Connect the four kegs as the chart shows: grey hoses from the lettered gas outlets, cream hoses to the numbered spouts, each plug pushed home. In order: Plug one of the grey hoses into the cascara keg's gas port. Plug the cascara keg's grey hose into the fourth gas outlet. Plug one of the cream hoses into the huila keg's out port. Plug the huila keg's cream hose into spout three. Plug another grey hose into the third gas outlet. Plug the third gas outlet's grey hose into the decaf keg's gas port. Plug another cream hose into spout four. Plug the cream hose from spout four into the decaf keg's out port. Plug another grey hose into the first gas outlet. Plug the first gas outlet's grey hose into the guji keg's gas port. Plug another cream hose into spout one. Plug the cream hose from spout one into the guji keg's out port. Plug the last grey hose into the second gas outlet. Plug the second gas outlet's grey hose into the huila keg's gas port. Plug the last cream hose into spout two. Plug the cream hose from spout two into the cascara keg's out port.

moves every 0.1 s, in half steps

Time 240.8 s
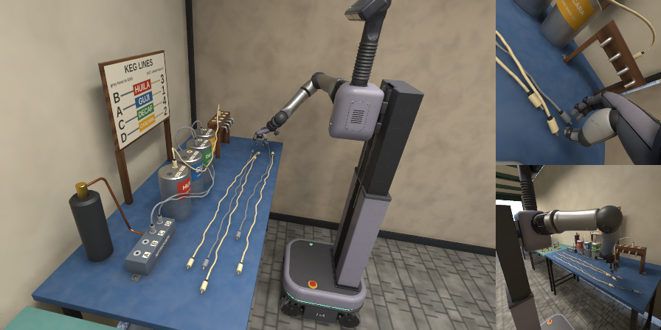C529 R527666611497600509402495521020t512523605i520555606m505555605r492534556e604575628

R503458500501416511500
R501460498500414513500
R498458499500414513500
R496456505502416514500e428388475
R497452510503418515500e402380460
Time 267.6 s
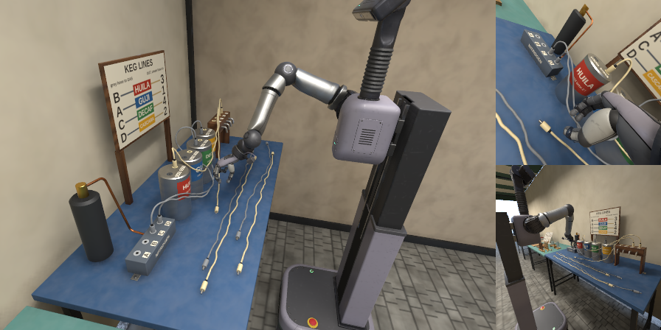C529 R482650477496600491400496501019t513524604i520555605m505555605r491534556e539551523

R462622506e469610484
R461596505e479590484
R468570506e485572486
R480540503
hold
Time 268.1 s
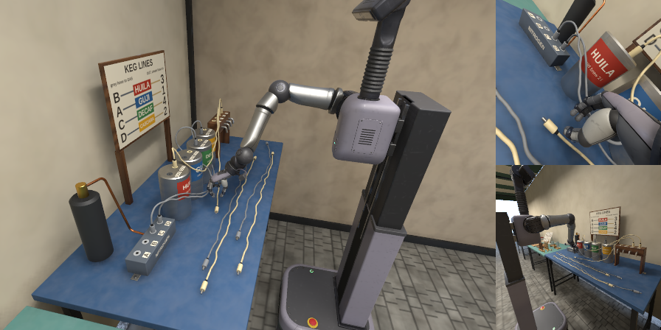C529 R476666479496600492400496501019t513524604i520555605m505555605r491534556e535568520

R497506500
hold
hold
hold
R501510498
R501526498
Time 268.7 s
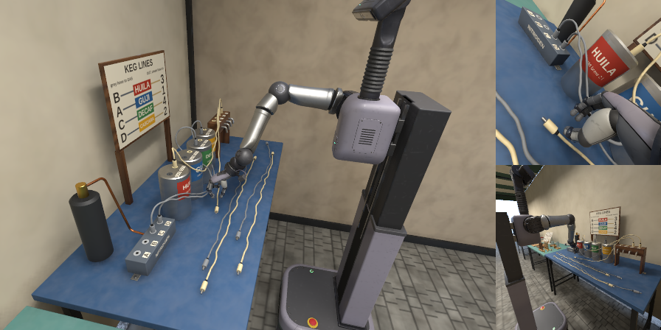C529 R475667479496600491400496501019t513524604i520555605m505555605r491534556e535569520

R500548497
R498562499
R500564497
R501558498500500500500
R501546498
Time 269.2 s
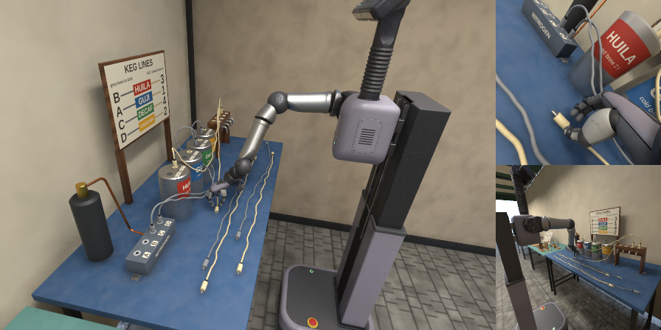C529 R475679479496600492400496501019t513524604i520555605m505555605r491534556e534578518

R501536498
R501524498
R501518498
hold
hold
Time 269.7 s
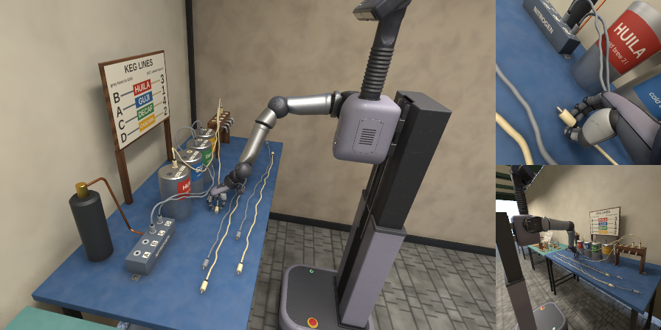C529 R475682479496600491400496501019t513524604i520555605m505555605r491534556e535583517

hold
Rt500499501
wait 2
R503502500
R503498500t500503500i500496500m500496500
Rt500504500i500495500
Rt500504500i500495500m500496500
R500498500t500503500i500496500m500496500
